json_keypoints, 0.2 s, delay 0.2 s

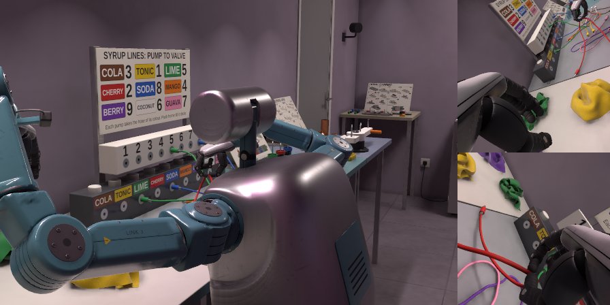R 430 -317 153, 23 1 -97, 79 58 19, 0, tips 18 37 106, 22 53 108, 6 45 63. L 422 369 296, 8 -18 -98, -58 79 -19, 25, tips 15 -27 124, 24 -67 125, 6 -67 125. Base. Camera -359 1051 520, 45 -87 -18, -89 -46 0
{"right": {"points": [402.5, -318.6, 269.7, 422.1, -323.0, 151.0, 437.9, -311.4, 154.9], "thumb": [18.2, 37.4, 105.9], "index": [22.0, 53.0, 107.8], "middle": [6.4, 44.9, 62.8]}, "left": {"points": [412.5, 389.9, 413.8, 409.4, 386.5, 291.8, 435.4, 351.0, 300.4], "thumb": [15.0, -27.1, 124.3], "index": [23.7, -66.7, 125.3], "middle": [6.4, -67.1, 125.0]}, "base": [0.0, 0.0, 0.000]}

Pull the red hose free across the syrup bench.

{"right": {"points": [381.8, -363.4, 203.8, 390.0, -373.6, 84.1, 406.1, -361.8, 85.9], "thumb": [18.3, 45.9, 101.2], "index": [20.6, 44.5, 102.5], "middle": [6.4, 44.7, 63.1]}, "left": {"points": [412.6, 389.7, 413.9, 409.4, 386.6, 291.8, 435.5, 350.9, 300.4], "thumb": [14.9, -27.4, 124.1], "index": [23.7, -66.4, 125.3], "middle": [6.3, -66.4, 125.1]}, "base": [0.0, -0.2, 0.000]}
